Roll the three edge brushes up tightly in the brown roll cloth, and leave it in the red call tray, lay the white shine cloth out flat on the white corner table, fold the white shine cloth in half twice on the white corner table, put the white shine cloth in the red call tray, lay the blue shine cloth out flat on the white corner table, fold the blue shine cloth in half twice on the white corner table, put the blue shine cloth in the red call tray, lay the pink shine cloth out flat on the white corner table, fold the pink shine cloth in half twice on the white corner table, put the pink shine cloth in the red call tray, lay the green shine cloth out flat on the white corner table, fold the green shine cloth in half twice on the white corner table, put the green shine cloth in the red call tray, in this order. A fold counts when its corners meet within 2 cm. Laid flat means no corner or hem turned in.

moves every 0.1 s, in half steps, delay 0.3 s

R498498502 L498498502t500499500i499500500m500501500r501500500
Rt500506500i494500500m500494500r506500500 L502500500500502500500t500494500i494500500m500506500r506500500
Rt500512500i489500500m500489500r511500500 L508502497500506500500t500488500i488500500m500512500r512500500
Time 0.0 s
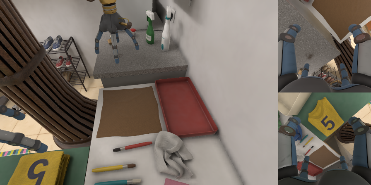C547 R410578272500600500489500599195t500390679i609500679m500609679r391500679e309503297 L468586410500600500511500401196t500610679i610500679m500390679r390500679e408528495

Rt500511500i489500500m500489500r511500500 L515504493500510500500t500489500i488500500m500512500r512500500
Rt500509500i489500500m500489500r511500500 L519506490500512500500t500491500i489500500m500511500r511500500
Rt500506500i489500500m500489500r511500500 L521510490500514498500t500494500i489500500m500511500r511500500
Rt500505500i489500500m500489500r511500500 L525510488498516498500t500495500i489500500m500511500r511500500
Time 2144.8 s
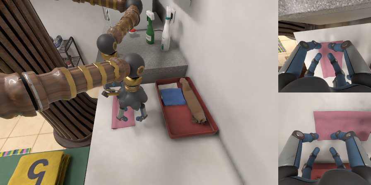C547 R486631336490600499563507578063t500459679i541500679m500541679r459500679e417530272 L461631381500600508572494569043t500531679i531500679m500469679r469500678e490552474

R483500513500500496500 L452500498497506482500
R483502515502500496500i507500500m500507500r493500500 L454500500496506480500
R483504515502500496500 L454500500494508480500
R483502515500500496500 L454500500494508480500
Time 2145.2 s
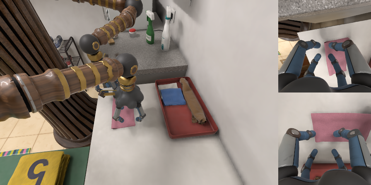C547 R484632338495600499563504578096t500442679i557500679m500557679r443500679e415529271 L452631380514599504574487566046t500533679i533500679m500468679r468500679e490552468

R483502517500500496500 L456500500496506480500
R483502517500500496500 L458500501497506482500e494498444
R485502517502500496500 L460502501497506482500t500502500i502500500m500498500r497500500e497478438
R487502517 L460500501495506482500t500504500i504500500m500496500r496500500e496462428
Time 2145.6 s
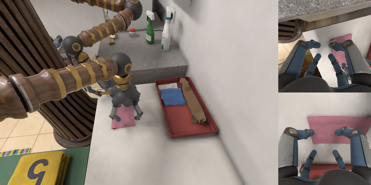C547 R480633341498600500563502578100t500440679i560500679m500560679r440500679e413530270 L443631379529596500575478563046t500533679i533500679m500468679r468500679e489553458

R485504517500500498500 L460500501495506482500e492456420
R487504517 L460500503497506482500e485462415
R489502519t500498500i503500500m500503500r497500500 L460500503497506482500e477462408
R491504519t500493500i507500500m500507500r493500500 L462500503496506480500e470462402
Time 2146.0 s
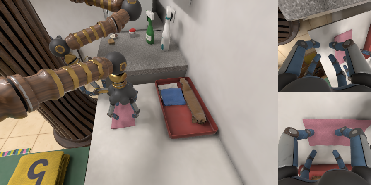C547 R477634344500600500563500578100t500440679i560500679m500560679r440500679e413531269 L435631379542591495574470560052t500536679i536500679m500465679r464500679e487546441

R491504519 L462500503496508480500e464468405
R492504521 L464500505497506482500e459474411
R492504523 L466500507497504484500e457474417
R492506523 L470500506497504486500e454482427
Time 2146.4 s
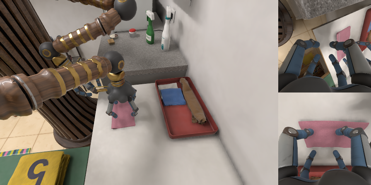C547 R476635348500600500563500578110t500435679i565500679m500565679r435500679e414532270 L427631379554583489572461558053t500536679i536500679m500464679r464500679e480539419

R494506521 L474500504497504488500e459492443
R493506519 L480500504497504490500e466494457
R493506517 L486500503499502492500e473492466
R495506512 L492500503e486490481
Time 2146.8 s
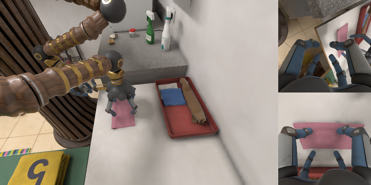C547 R474637352500600500563500578113t500433679i566500679m500566679r434500679e416534272 L421631379563576485569455556053t500536679i537500679m500464679r464500679e470536402

R497508508
R498510506
R500512504
R500514502
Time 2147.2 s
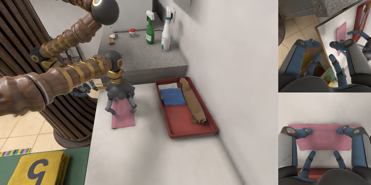C547 R473639354500600500563500578113t500433679i566500679m500566679r434500679e417535274 L419632379565574484568452556053t500536679i537500679m500464679r464500679e466535397

R498514502e500504500
R498510502
R500506502
R498504502
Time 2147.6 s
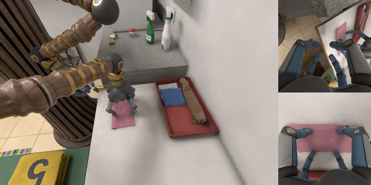C547 R473642355500600500563500578113t500433679i566500679m500566679r434500679e417537274 L419632379565574484568452556053t500536679i537500679m500464679r464500679e466535397

Rm500501500
hold
Rr499501500
R498504502500498500500
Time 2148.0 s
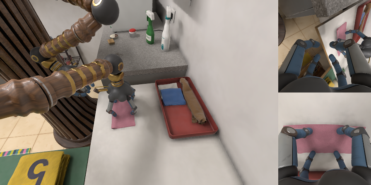C547 R473643355501600500563499578113t500433679i566500679m500566679r434500679e417537274 L419632379565574484568452556053t500536679i537500679m500464679r464500679e466535397

R496504502500488500500
R494502502500478500500i501500500m500501500
R494502502500474500500
R492502503498472500500
R492502503498472500500r499501501
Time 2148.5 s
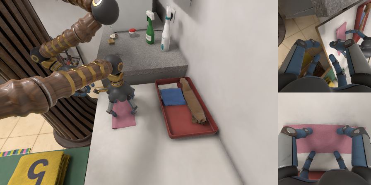C547 R473643355501600501556499583114t500433679i566501679m500567679r433500679e417537274 L419632379565574484568452556053t500536679i537500679m500464679r464500679e466535397

R492502503500472500500e504494504
R490502503500472500500e504492504
R490504505500472500500e502492500
R490504503500472502500m501501501
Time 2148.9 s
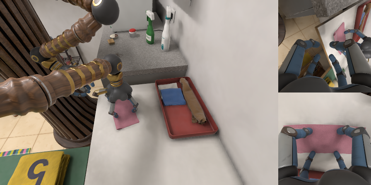C547 R472643355501600500538499593114t500433679i567500679m500567679r432500679e418535274 L419632380565574484568452556053t500536679i537500679m500464679r464500679e466535397

R490502503498472502500r501501500
R490504503500472500500
R490504503500472500500i501499501m501500500
R488502503498472502500r501501500
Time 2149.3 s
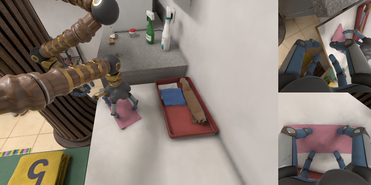C547 R471643355501600500518500598115t500433679i567500679m500567679r432500679e418533274 L419632379565574484568452556053t500536679i537500679m500464679r464500679e466535397

R488504503498472502500r502501500
R490504503500472500500m501500500
R488504503500472500500e504492504
R488504501498472500500
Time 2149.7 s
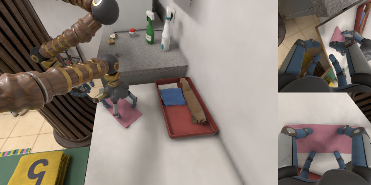C547 R469643356500600501497499600114t500433679i567500679m500567679r433500679e418532274 L419632379565574484568452556053t500536679i537500679m500464679r464500679e466535397

R488504501498472500500r501500500
R488504503500472500500i502498500
R488504503500472500500
R488504503500472500500
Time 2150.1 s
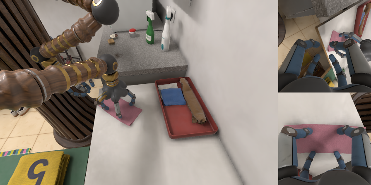C547 R467643356500600500476500597114t500433679i567500679m500567679r434500679e418529274 L419632380565574484568452556053t500536679i537500679m500464679r464500679e466535397

R488502503498472500500r500501500
R488502501498472500500e504492504
R488504501500470500500e502492502
R488504501500472500500i501500500e502492502
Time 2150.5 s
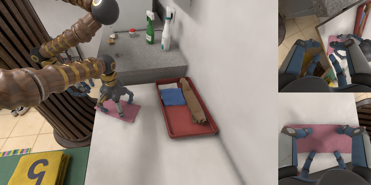C547 R465643356500600501457499590114t500433679i567499679m501567679r434500679e418528274 L419632379565574484568452556053t500536679i537500679m500464679r464500679e466535397

R488502503498472500500m499500500
R488502503498472500500
R486502503500472500500r499501501
R486502501500472500500i501500500
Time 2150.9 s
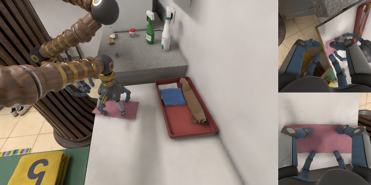C547 R463643356500600501439499579114t500433679i567499679m500567679r434500679e419525274 L419632379565574484568452556053t500536679i537500679m500464679r464500679e466535397

R488502501498474500500m501500500
R492504503498484500500
hold
Rm501501500
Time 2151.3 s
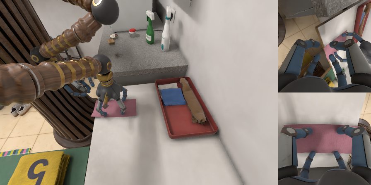C547 R460643356500600501424500565113t500433679i567500679m499566679r433500679e418524274 L419632379565574484568452556053t500536679i537500679m500464679r464500679e466535397

Ri500500501
Rr500502500 L500500500
L501502490498502498500e491478487
L502506476498502496500e476466470
Ri499500500 L503508462497500492500e475474468
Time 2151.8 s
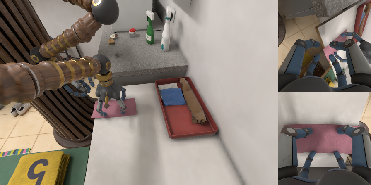C547 R460643356500600501423500563114t500433679i567500679m500567679r433500679e418524274 L419632379565574484568452556053t500536679i537500679m500464679r464500679e466535397

L504510452497498492500e476494476
L506512447497500492500e476502480
Rm500501501r501501500 L508514447497500490500e478504480
L506516449497500492500e478506482
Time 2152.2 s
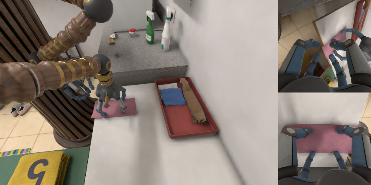C547 R460643356500600500423500563114t500433679i567500679m500567679r433500679e419524274 L420634371569571483566450557053t500536679i537500679m500464679r464500679e460531390

L504516456497502492500
L503516468498502494500
L504518480
L505518492
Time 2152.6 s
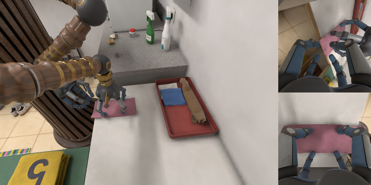C547 R460643356500600501423499563114t500433679i567500679m500567679r433500679e419524274 L422637359573565482562446557053t500536679i537500679m500464679r464500679e454532385

Rm499501500 L504518502
L504520504
L504522504
L504518504
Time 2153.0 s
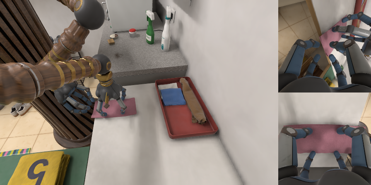C547 R460643356500600501423499563114t500433679i567500679m500567679r433500679e419524274 L423641356574565481562446557053t500536679i537500679m500464679r464500679e453535385

Ri499501500r500500501 L504512502
L502506502
hold
Rm500501500
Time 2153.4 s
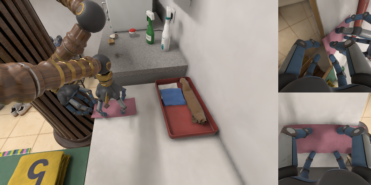C547 R460643356500600501422499563114t500433679i567500679m500567679r433500679e419524274 L425646357574565481562446557053t500536679i537500679m500464679r464500679e453538385

L498498502500500498500
hold
hold
R494504502 L500502504t500497500i497500500m500503500r502500500
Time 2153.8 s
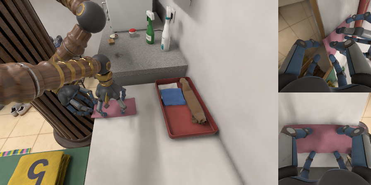C547 R460643356500600501422500563114t500433679i567500679m500567679r433500679e419524274 L425646357574564481562446557053t500536679i537500679m500464679r464500679e453538385

R490504503 L502504506t500497499i496500499m500505498r503500499e502496500
R490504501r501500500 L502504506t500493497i491500496m500510496r509500497
R490504501i501500500 L502502504t500499500i499500500m500501500r501500500
L508500505t500497499i497500499m500503499r503500499
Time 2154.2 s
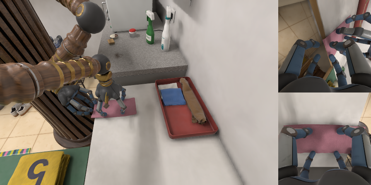C547 R460643356500600501422500563114t500433679i566500679m500567679r433499679e418524274 L425646357574564481561446557049t500534679i535500679m500466679r465500678e453538385

L514500505t500502502i503500502m500496502r497500502
Rr501501500 L516500505
L514500505t500502501
L508498503
